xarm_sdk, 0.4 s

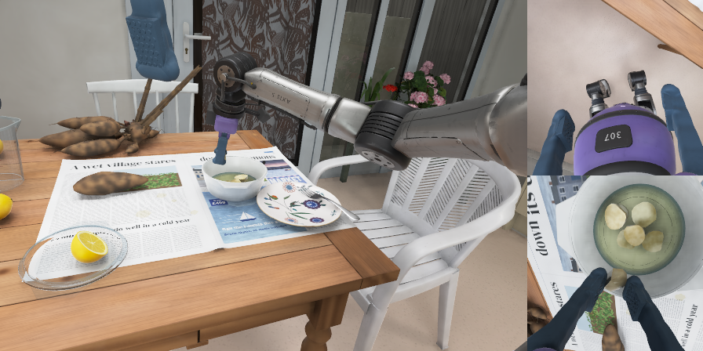R 583 -576 97, 23 -15 -96, -42 88 -24, 21. L 372 -62 377, 0 0 -100, 0 -100 0, 100. Camera 212 70 414, 33 -83 -44, -91 -41 9
right.set_servo_cartesian([583.4, -576.2, 97.2, -166.0, 7.9, -152.5])
right.set_gripper_position(181)
left.set_servo_cartesian([371.6, -61.6, 376.6, 180.0, 0.0, 0.0])
left.set_gripper_position(850)

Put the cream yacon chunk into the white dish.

right.set_servo_cartesian([583.1, -572.6, 81.1, -172.2, 4.0, -146.6])
right.set_gripper_position(140)
